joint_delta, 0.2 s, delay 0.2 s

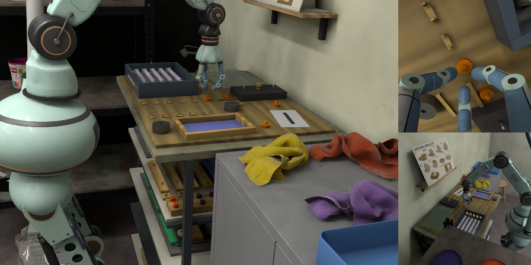R joints -10 32 100 -1 43 -22, 501 88 65, 0 0 -100, 84 54 0, 24, tips 0 -20 147, 17 10 147, -17 10 147. Torso joints 315. Base. Camera -3 -1356 495, 29 88 -37, 95 -30 3

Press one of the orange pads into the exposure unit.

R500529508496463505499t500500500i500500500m500500500 B500500500
